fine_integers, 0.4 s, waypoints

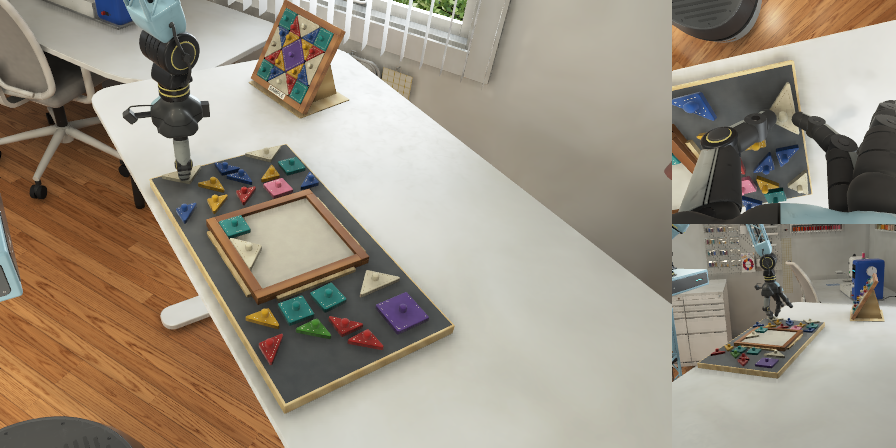R 512 301 59, 2 7 -100, 22 97 7, 20, tips 0 -23 176, 30 121 160, 0 21 179, -30 121 160. Base. Camera 229 -751 822, 42 63 -65, 87 -49 8
51241,30137,5884,3393,31101,1061,2035,0,-2256,17615,3034,12146,15990,0,2109,17869,-3034,12146,15989,0,0,0

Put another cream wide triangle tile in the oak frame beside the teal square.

51223,30184,5658,3386,31086,1074,1361,0,-1866,17587,3034,12446,15690,0,1641,17806,-3034,12446,15689,-7,0,0
